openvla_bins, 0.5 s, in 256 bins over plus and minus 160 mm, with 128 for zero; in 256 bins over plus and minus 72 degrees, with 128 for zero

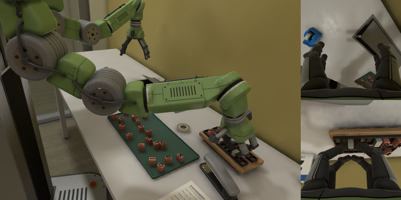R 286 153 667, 36 70 61, -44 -45 78, 12, tips 18 -14 146, 18 15 146, -18 7 144, -18 -7 144. L -87 -255 1170, -6 88 48, 95 20 -24, 126, tips 18 74 147, 18 -74 147, -18 -74 147, -18 74 147. Base. Camera 504, 6 -88 -48

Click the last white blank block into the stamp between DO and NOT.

128 123 125 128 128 128 34 128 126 129 128 130 129 128 134 130 128 122 130 128 128 128 128 128 128 255 128 128 128 128 128 128 128 128 128 128 128 128 128 128 128
